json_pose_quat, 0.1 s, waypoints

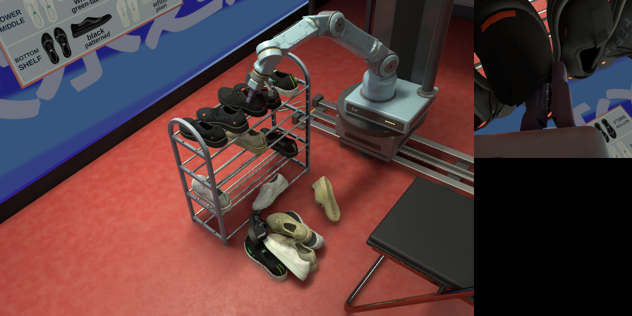R 739 -197 636, 37 -25 -89, 92 2 38, 5. Base. Camera 1738 748 1593, -51 -54 -67, -66 75 -10
{"arm": {"position": [0.739, -0.197, 0.636], "rotation": [0.226, 0.697, 0.679, 0.048], "gripper": 0.005}, "base": [0.000, 0.000, 0.000]}

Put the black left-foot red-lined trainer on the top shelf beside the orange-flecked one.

{"arm": {"position": [0.737, -0.217, 0.610], "rotation": [0.235, 0.696, 0.678, 0.031], "gripper": 0.000}}
